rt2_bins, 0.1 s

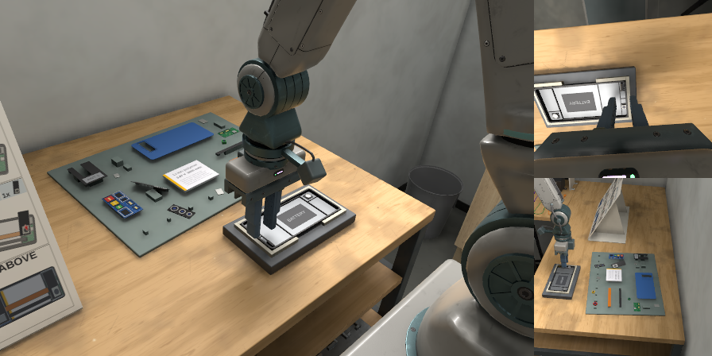R 393 21 50, 0 0 -100, -1 100 0, 23. Camera 33 378 479, 59 -58 -56, -67 -74 7

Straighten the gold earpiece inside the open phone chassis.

0 126 126 126 128 128 128 255
